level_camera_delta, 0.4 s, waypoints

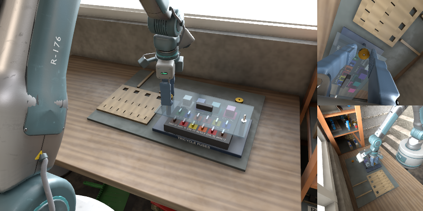R 17 461 676, 2 99 11, 19 -11 98, 35. Base. Camera 559, -2 60 80, 100 4 0

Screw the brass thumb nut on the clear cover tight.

R487500497500399501500 B500500500
